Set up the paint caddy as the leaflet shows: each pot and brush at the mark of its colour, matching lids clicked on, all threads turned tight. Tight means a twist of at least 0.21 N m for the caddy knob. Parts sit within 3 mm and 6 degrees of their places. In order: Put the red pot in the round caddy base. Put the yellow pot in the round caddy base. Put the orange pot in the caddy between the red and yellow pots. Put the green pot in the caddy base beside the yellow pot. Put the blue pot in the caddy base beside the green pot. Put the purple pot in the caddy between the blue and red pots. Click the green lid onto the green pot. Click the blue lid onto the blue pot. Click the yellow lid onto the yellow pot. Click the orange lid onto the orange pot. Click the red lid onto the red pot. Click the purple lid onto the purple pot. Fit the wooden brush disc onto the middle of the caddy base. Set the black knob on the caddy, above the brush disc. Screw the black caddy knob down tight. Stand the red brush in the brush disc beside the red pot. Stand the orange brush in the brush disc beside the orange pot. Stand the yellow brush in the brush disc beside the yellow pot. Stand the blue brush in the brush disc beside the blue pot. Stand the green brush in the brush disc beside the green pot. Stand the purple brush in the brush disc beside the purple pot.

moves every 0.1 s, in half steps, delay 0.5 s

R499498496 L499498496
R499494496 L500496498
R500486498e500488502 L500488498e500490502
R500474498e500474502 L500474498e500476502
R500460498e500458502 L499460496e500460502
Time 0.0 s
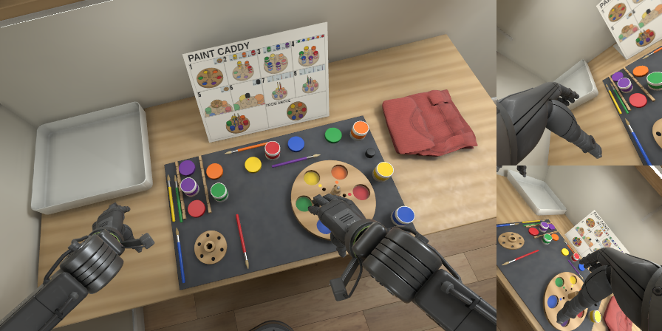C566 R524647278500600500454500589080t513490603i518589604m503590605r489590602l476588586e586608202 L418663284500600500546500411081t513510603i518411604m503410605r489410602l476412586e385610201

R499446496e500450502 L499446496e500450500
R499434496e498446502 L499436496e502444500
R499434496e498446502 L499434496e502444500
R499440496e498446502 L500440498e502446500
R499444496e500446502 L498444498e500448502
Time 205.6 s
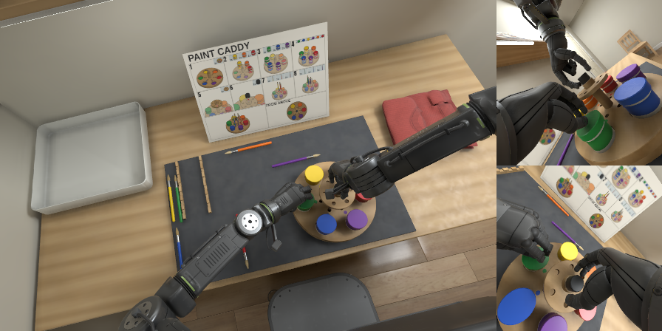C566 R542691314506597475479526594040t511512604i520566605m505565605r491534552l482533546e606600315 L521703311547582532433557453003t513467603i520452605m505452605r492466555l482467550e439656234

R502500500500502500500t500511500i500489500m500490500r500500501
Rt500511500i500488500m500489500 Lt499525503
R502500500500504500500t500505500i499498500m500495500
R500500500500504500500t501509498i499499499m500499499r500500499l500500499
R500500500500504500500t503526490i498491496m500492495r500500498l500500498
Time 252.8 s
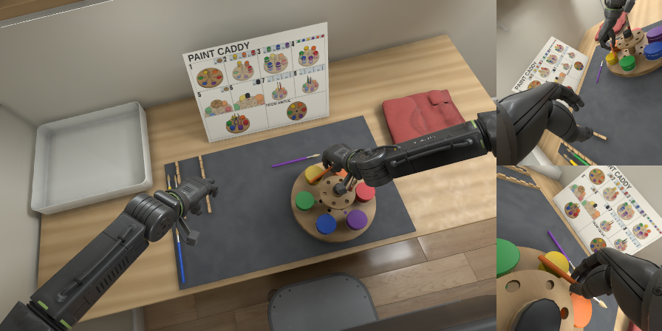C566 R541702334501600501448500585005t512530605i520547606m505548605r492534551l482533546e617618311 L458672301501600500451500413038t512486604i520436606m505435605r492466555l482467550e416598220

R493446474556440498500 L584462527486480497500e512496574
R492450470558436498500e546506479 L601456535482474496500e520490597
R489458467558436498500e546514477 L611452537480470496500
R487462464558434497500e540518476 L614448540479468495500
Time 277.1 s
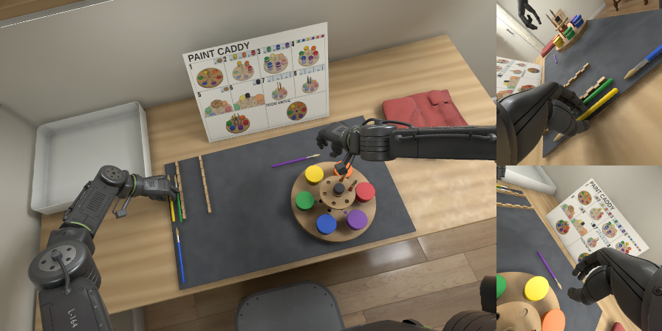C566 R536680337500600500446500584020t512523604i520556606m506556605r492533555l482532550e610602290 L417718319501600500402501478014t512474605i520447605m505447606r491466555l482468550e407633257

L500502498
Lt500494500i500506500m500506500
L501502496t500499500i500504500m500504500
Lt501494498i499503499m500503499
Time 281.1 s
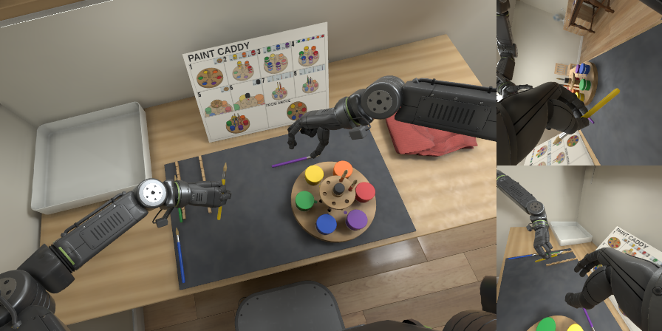C566 R517655326472587460417498555038t512514604i520565605m505565605r492533555l482532550e609600291 L464689312527584548405514529005t513470605i520453605m506453605r492465550l482466545e393625244

R492506488 L575466484520516494500
R496506491 L558472486513512495500
L541480491
L526488493504504499500
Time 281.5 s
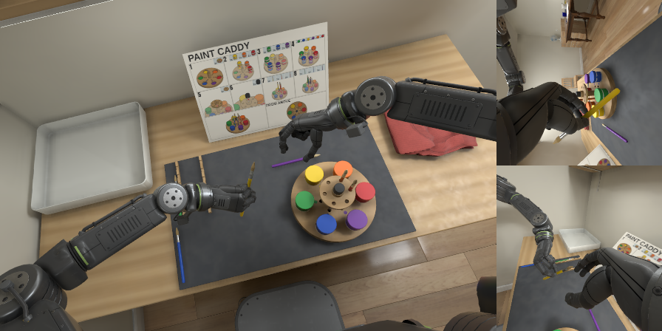C566 R512652322469582453413495549038t512514604i520565605m505565605r492533555l482532550e607602292 L484680309543569559414511550005t513470605i520453605m506453605r492465550l482466545e396628247

L513494495502502498500
hold
hold
hold
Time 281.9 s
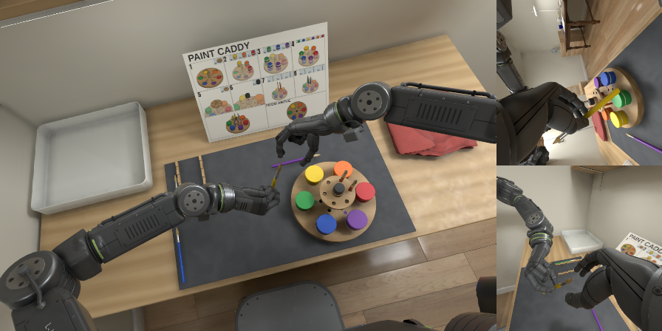C566 R510653320468582452413494548038t512514604i520565605m505565605r492533555l482532550e607603293 L498674307552559562420507560005t513470605i520453605m506453605r492465550l482466545e400628253

hold
hold
hold
L498500498
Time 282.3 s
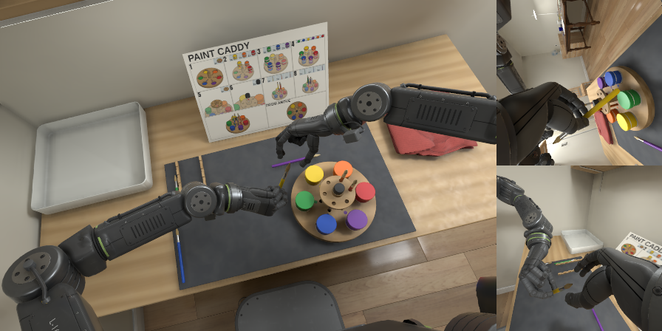C566 R510653320468582452413494548038t512514604i520565605m505565605r492533555l482532550e607603293 L501673306553557562421507561005t513470605i520453605m506453605r492465550l482466545e401628254

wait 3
R493510492498500502500t500505500i500495500m500495500
R487522487
R482532480i500495500m500495500
R483536476t500503500i500495500m500495500
R485534476t500503500i500495500m500495500e488512508
R488528479t500503500i500495500m500495500e488508508 L500498498
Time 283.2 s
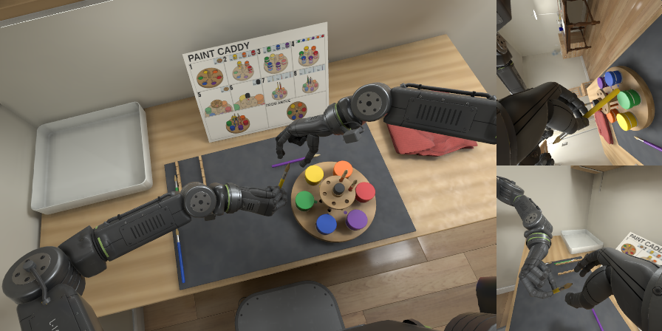C566 R510654320468582452413494548038t512514604i520565605m505565605r492533555l482532550e607603293 L501673306553557562421507561005t513470605i520453605m506453605r492465550l482466545e401629254

R491518484t500503500i500495500m500495500e490506506
R496512489500500500500t500503500i500495500m500495500e495506503
Rt500503500i500495500m500495500e495504503
Rt500504500i500494500m500495500
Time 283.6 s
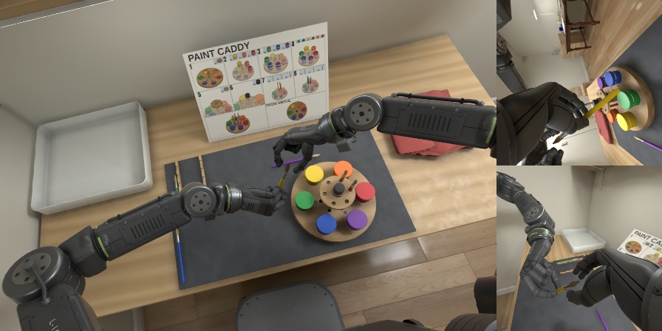C566 R508659317468581451413494548026t512519604i520557605m505558605r492533555l482532550e605605293 L501673306553557562421507561005t513470605i520453605m506453605r492465550l482466545e401629254

Rt500504500i500494500m500495500
Rt500504500i500494500m500495500
Rt500504501i500495500m500495500
Rt500504501m500496500
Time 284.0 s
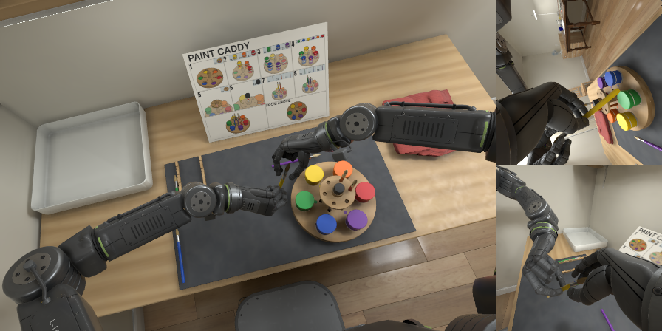C566 R506663315468581451413494548016t513523604i520551605m505551605r492533555l482532550e604606294 L501673306553557562421507561005t513470605i520453605m506453605r492465550l482466545e401629254

Rt500505500m500499500
Rt500505498i499497499m500498498
Ri499496499m500497498r500501498l500501499
Rt500506498i499495498m500494498r500500498l500501498
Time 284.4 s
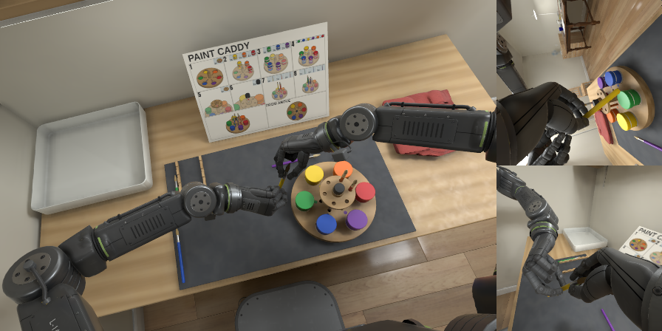C566 R506663315468581451413494548005t513527604i521544606m505545606r492533555l482532550e604606294 L501673306553557562421507561005t513470605i520453605m506453606r492465550l482466545e401629254

Rr500500498
Ri499498499r500500498l500500498
Lt501496499i500501500m500502499
L498498498t500501500i500501500m500501500
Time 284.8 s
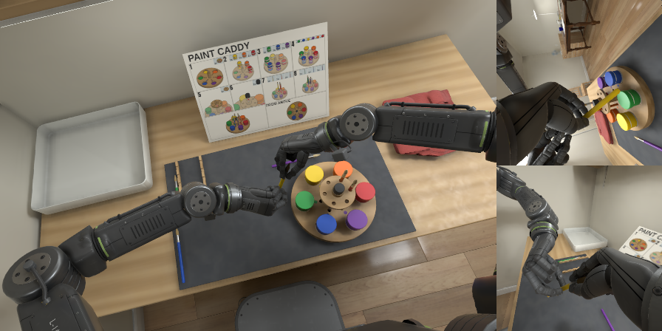C566 R506663315468581451413494548001t513529605i520542606m505544606r492533555l482532550e604606294 L501673306553557562421507561005t513470605i520453605m506452606r492465550l482466545e401629254

Rt501508498i500501500r500501499 L499498496i500499500m500499500
L497496495t500502500i500498500m500498500
L494492490t500502500i500497500m500498500
L489486483t500503500i500497500m500497500
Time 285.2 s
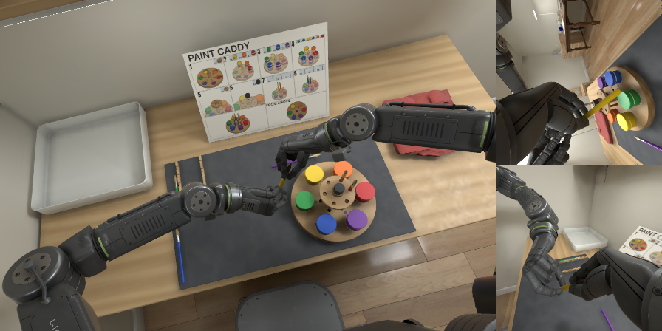C566 R506663315468581451413494548001t512528605i520539604m506542606r492534552l482533547e604606294 L501673306553557562421507561005t512470604i520453605m506452606r492465550l482466545e401629254

L479474477495498503500t500505500i500494500m500494500r500500502l500500501
L465458472488494508500r500501504l500500502e470444487
R504496499502500498500 L457454492475486513500r500501504l501501504e475424501
R518494500507500495500 L456464531458478521500e498418528
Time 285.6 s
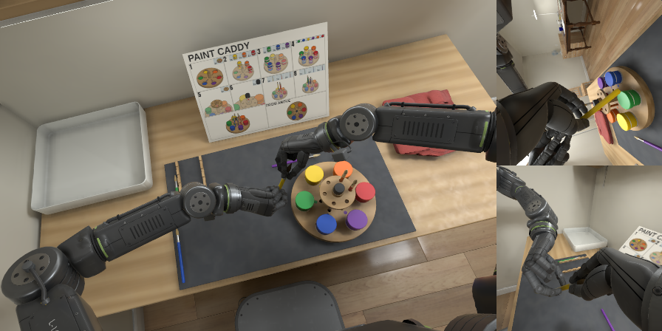C566 R506663315468581451413494548001t512528605i520539605m506543606r492535551l482533547e604606294 L501672306553557562421507561009t512472605i521451606m506450606r492465550l482466545e401629254

R538488504515500489500 L465494556445472527500i499500500m499500499r500500502l500501502e523428552
R558484507527500481500 L477530558438468529500l500500501e546448568
R575476511539498474500 L485560548436466531500l500500501e558466570
R588472509551498466500t501509497m499495497l501501499 L490576537437466533500
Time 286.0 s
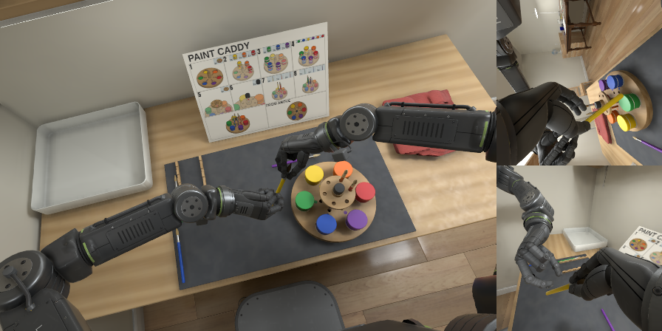C566 R506663315468581451413494548001t512528605i520539605m506543606r492535551l482533547e604606294 L496668302550561561420507559019t512476605i521445606m506445606r492466553l482466546e398624252

R592474510555498463500t501510497r500500499 L491578531440468532500
R592482510553500465500 L492578529446472529500
R578496509543500471500i500499500l500500499 L492572525454476523500
R558514507531500478500 L495566523465480519500
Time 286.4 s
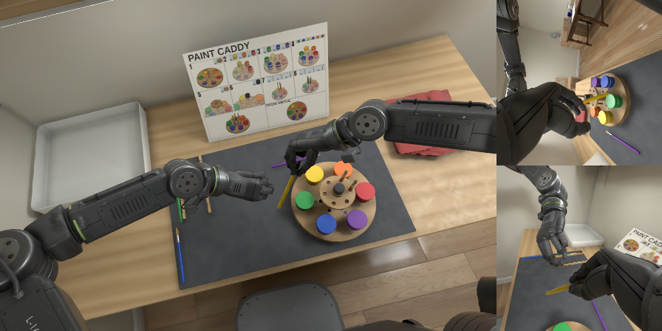C566 R513661316474588460412496548001t512528605i520539605m506543606r492535551l482533547e608603292 L490669310531584544410511542020t512477605i520445606m505444605r492466555l482467549e400612259

R536524504520498486500 L494552517475486513500e549520527
R518526500t501508498 L495538511486492509500e535514518
R507520497503500497500t500507498i499496498m500496498 L495522505
L498510502
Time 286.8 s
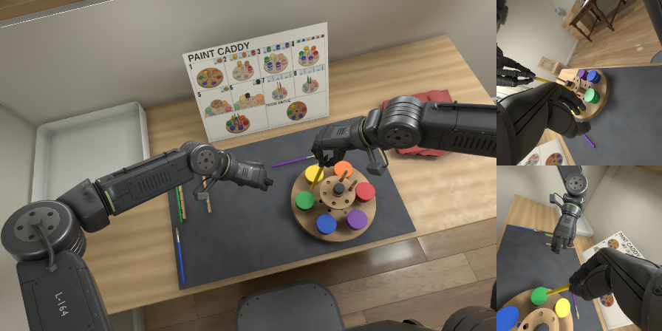C566 R530658319493599489412499547000t512528605i520540605m505542605r492535550l482534546e617594283 L488683315509599514403506522020t512477605i520445606m505444605r492466555l482467550e411611269

R498504498
L498500498500498500500
hold
R498498498
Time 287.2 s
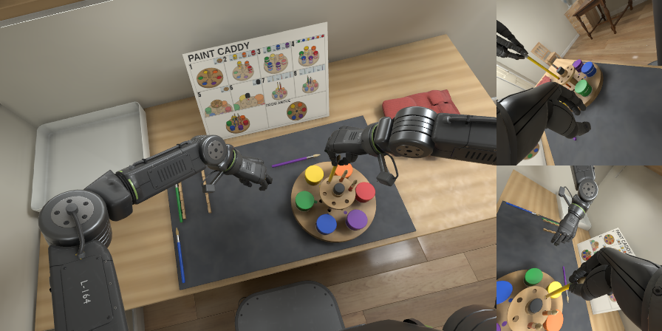C566 R536662321500600500411500546000t513529605i521541605m505542605r492535550l482534545e621595278 L487692318501600500401501514020t512477605i520445606m505444605r492466555l482467550e419615274

hold
hold
hold
R498500498504500499500
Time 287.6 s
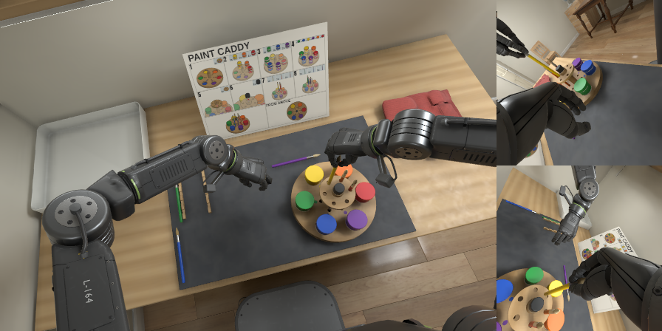C566 R537663320501600500411501546000t513529605i521540605m506543606r492535550l482534545e621596278 L487693318501600499401501513020t512477605i520445606m505444605r492466555l482467550e420616275

R498500498509500498500
R499500496511500498500
R499500496511500498500
hold
R498500498504500499500
hold
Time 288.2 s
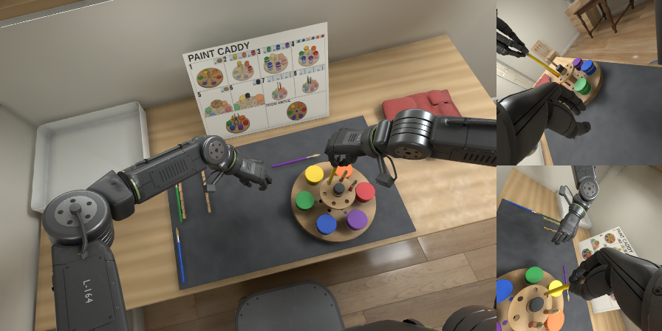C566 R537663320501600500411501546000t513529605i521540605m506543606r492535550l482534545e621596278 L487693318501600499401501513020t512477605i520445606m505444605r492466555l482467550e420616275

hold
hold
R499502496
R499508496502500498500
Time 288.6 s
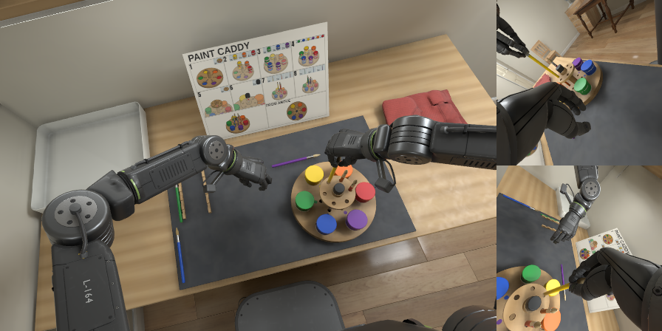C566 R537663321502600506411499546000t513529605i521540605m506543606r492535550l482534545e621597278 L487693318501600499401501513020t512477605i520445606m505444605r492466555l482467550e420616275

R499510496
R498512498
R498512498
R498512498t501507498i498498499l500500501
R498514498
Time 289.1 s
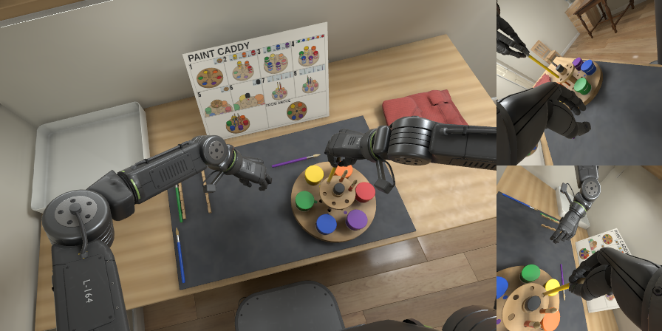C566 R537663321502600507411499546000t513529605i521540605m506543606r492535550l482534545e621597278 L487693318501600499401501513020t512477605i520445606m505444605r492466555l482467550e420616275

R499514496
hold
R498504498t500506499i499496499m499496499
hold
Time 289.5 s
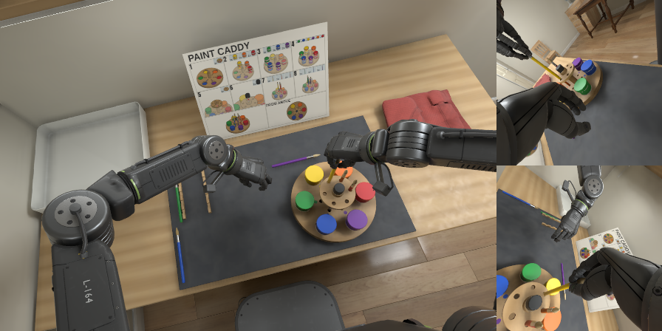C566 R537666321503600507411499546000t513529605i521540605m506543606r492535550l482534545e621597278 L487693318501600499401501513020t512477605i520445606m505444605r492466555l482467550e420616275

Rr500500501
hold
hold
R498506498
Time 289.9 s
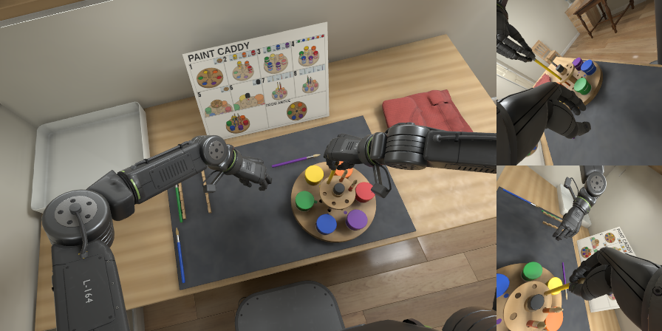C566 R537668320503600507411499546000t513529605i520541605m506543606r492535550l482534546e620598279 L487693318501600499401501513020t512477605i520445606m505444605r492466555l482467550e420616275

R498516500
R498530500
R498540498
R497546497
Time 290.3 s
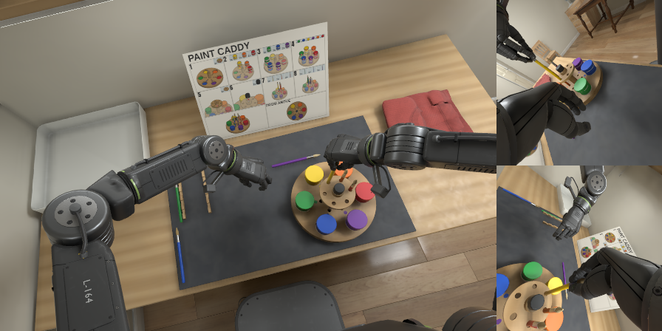C566 R537668320503600507411499546000t513529605i520540605m505542606r492535551l482534546e620598279 L487693318501600499401501513020t512477605i520445606m505444605r492466555l482467550e420616275

R499548496
R499544496
R499536496
R498522498
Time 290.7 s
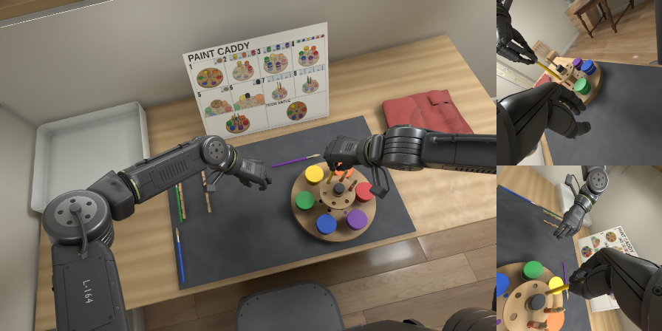C566 R537671321503600507411499546000t513529605i520540605m505542606r492535551l482534546e620599280 L487693318501600499401501513020t512477605i520445606m505444605r492466555l482467550e420616275

R498510498
hold
hold
hold
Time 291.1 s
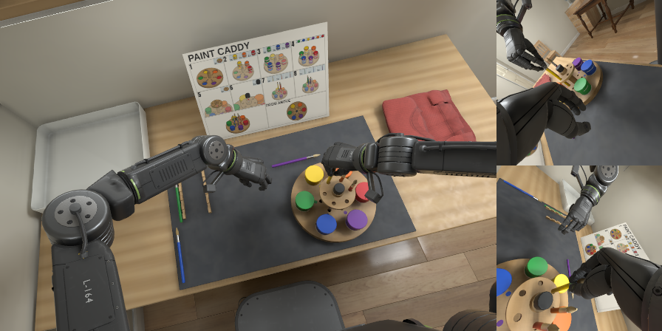C566 R536679321503600507411499546000t513529605i520540605m505542606r492535551l482534546e618603282 L487693318501600499401501513020t512477605i520445606m505444605r492466555l482467550e420616275

R498502498
R498504498
R498508498500500498500
R498512498
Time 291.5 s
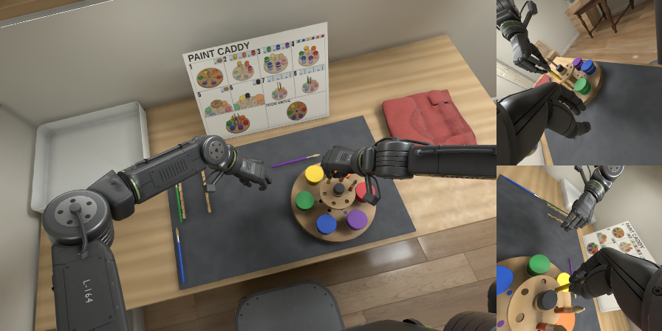C566 R536682321503600508411499546000t513529605i520540605m505542606r492535551l482534546e618604282 L487693318501600499401501513020t512477605i520445606m505444605r492466555l482467550e420616275

R500514498
R500514498500500500500
R500512498
R498510498
R498506498
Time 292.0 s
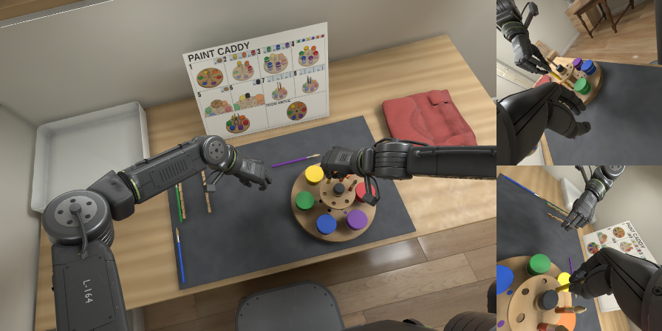C566 R536683321503600508411499546000t513529605i520540605m505542606r492535551l482534546e617605282 L487693318501600499401501513020t512477605i520445606m505444605r492466555l482467550e420616275

hold
R498500498
hold
hold
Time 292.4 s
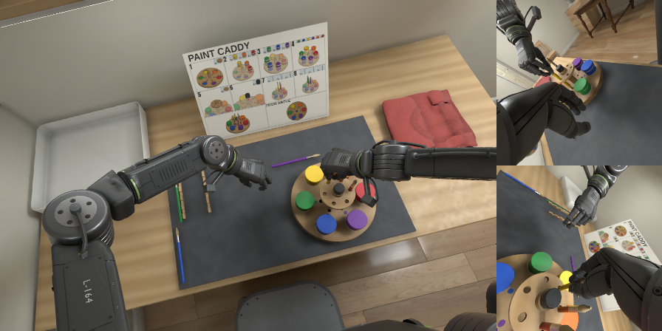C566 R537686321503600507411499546000t513529605i520540605m505542606r492535551l482534546e617606283 L487693318501600499401501513020t512477605i520445606m505444605r492466555l482467550e420616275

hold
L488500489
L472504477500498500500
L451508462500494500500
L432512448500490500500
L414516436500486500500e424490444
L402518425500484500500e419488433
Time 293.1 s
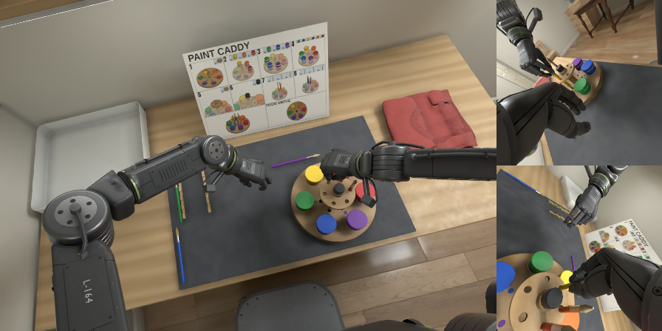C566 R537687321503600507411499546000t513529605i520540605m505542606r492535551l482534546e617606283 L487693318501600499401501513020t512477605i520445606m505444605r492466555l482467550e420616275

L393520419500482500500e415488420
L392520417500480500500
L391520417498480500500
L391520417498478500500
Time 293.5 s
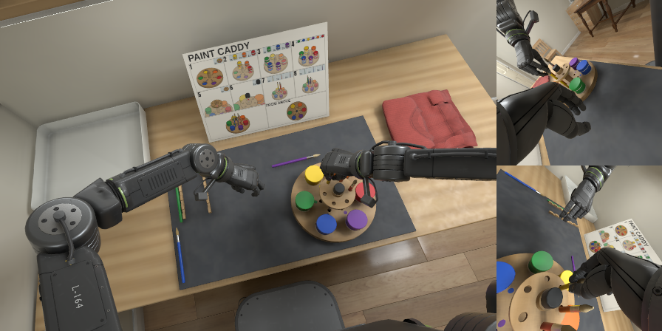C566 R537687321503600507411499546000t513529605i520540605m505542606r492535551l482534546e617606283 L480694313501600500400501510020t512477605i520445606m505444605r492466555l482467550e413615270

L391522417498480500500e441496397
L393524419500480502500
L402528425500482502500
L412532433500486500500
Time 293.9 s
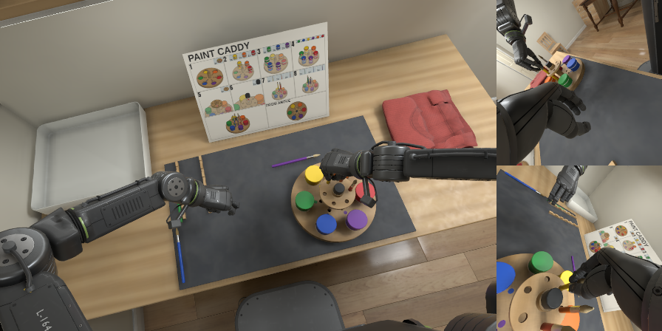C566 R536687321503600507411499546000t513529605i520540605m505542606r492535551l482534546e617606283 L462698301501600501400501499020t512477605i520445606m505444605r492466555l482467550e398613257

L430538446498490500500
L447540460498492500500
L471536475
L486528489500498502500
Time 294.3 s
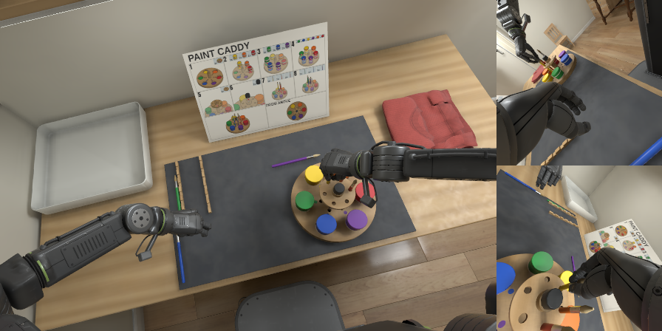C566 R536687321503600507411499546000t513529605i520540605m505542606r492535551l482534546e617606283 L444702287501600500401501487020t512477605i520445606m505444605r492466555l482467550e387612238

L497518495
hold
hold
hold
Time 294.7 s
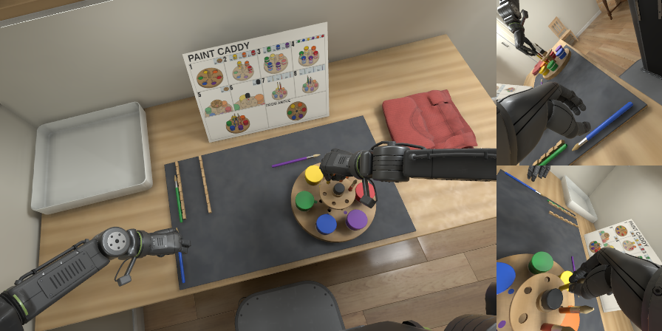C566 R536686321503600507411499546000t513529605i520540605m505542606r492535551l482534546e617606283 L431708277501600500402501480020t512477605i520445606m505444605r492466555l482467550e383614226

hold
hold
hold
L502498498
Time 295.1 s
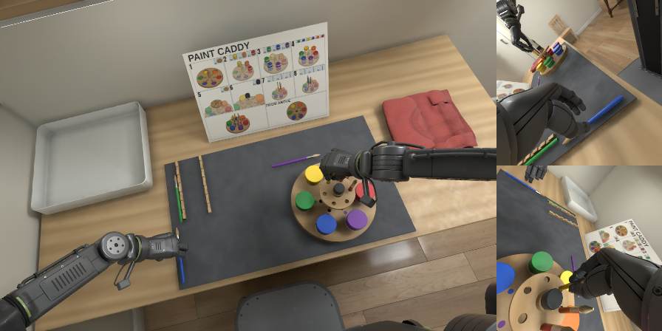C566 R536687321503600507411499546000t513529605i520540605m505542606r492535551l482534546e617606283 L429712276501600500402501479020t512477605i520445606m505444605r492466555l482467550e384616226

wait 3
L502510500
L503522503500498500500
L503532503
L502532500
L500528498
L500522498e507510514
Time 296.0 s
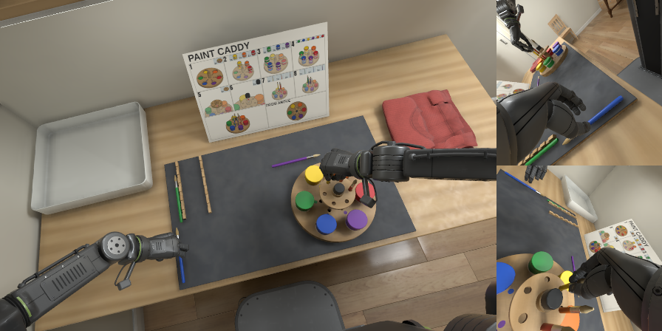C566 R536687321503600507411499546000t513529605i520540605m505542606r492535551l482534546e617606283 L429712275500600500402500479020t512477605i520445606m505444605r492466555l482467550e384616226

L500514498
hold
hold
hold
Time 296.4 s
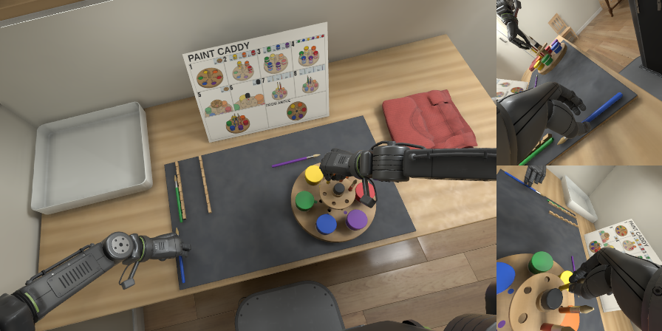C566 R536687321503600507411499546000t513529605i520540605m505542606r492535551l482534546e617606283 L429716276501600499402500478020t512477605i520445606m505444605r492466555l482467550e385619228

Rt500506498m500497498 Lt500497500i501503500m500502500
Rt500501499i500503501m500503499r500500501l500500501 Lt500494500i500505500m500504500
Rt500492500i501514502m501514500r500500502l501499502 Li500505500m500504500
Rt500486499i501520501m500517499l500499503 Lt500495500i500506500m500504500
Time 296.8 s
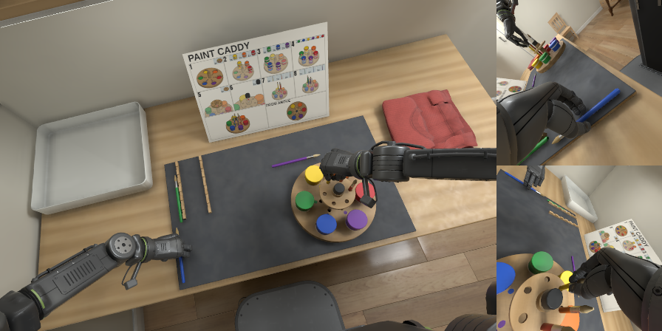C566 R536687321503600507411499546000t513529605i520540605m505542606r492535551l482534546e616606283 L429719276501600500403501478020t512477605i519445605m505444605r492466555l482467550e385620229

Rt500487500i501520500m500518500r500500502 Lt501494499i500506499m500504500
Ri499515499 Lt501494499i500506499m500504500
Ri499507498m500505500r500500502l500500501 Lt501493500i500506500m500505500
Lt501498500i499500500m500505500
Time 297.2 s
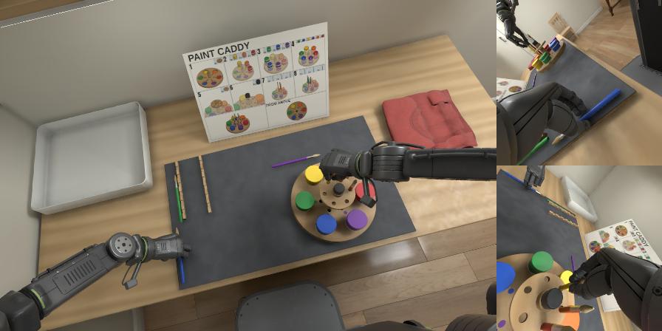C566 R536687321503600507411499546002t513529605i521542606m505545606r492535552l482534547e616606283 L430719276501600500403501478014t512474605i520447606m505447605r492466555l482467550e385620229

Rt500499500r500499501 Lt501496499i499501499m500501500
Lt501492497i499504498m500501498r500500499
L500502498t501490497m500502498r500500497l500500498
L502494498
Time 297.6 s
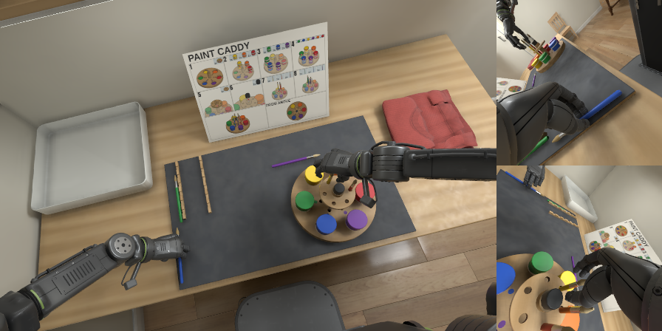C566 R536687321503600507411499546036t513515605i521564607m505564606r492535554l482533549e616606284 L429719276500600500403500478007t512472605i520453605m505452605r492466555l482467550e385620229

L504480499502500500500
L510464502506502501500r500500498l501500498
L520450504510504500500i499505499r500500498
R500496498 L541442511516510502500
